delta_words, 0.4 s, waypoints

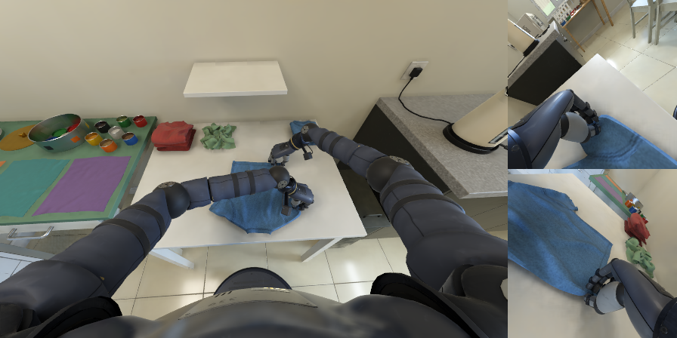R 115 636 498, 0 100 0, -100 0 3, 7, tips 15 35 124, 21 56 125, 4 58 125, -12 55 122, -28 57 109. L 180 635 286, 0 100 0, -100 0 -1, 4, tips 15 -36 125, 21 -53 126, 4 -55 126, -12 -56 122, -28 -59 109. Base. Camera 652, 0 80 60, 100 0 0

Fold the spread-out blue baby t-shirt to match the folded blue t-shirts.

R left 1 down 2 tipaway 0 close 7t500507500i500494500m500495501r500492500l500492500 L left 5 down 3 tipaway 0 close 4t500498500i500502500m500508500r500508500l500508500 B500500500
